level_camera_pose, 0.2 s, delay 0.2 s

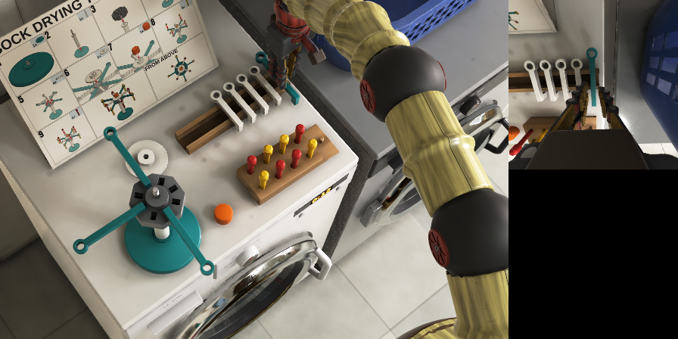R 138 1423 864, 0 100 0, 79 0 62, 22. Base. Camera 1496, 5 91 41, 100 -5 0
R534856466500600500579500562022 B500500500

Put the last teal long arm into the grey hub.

R534859466
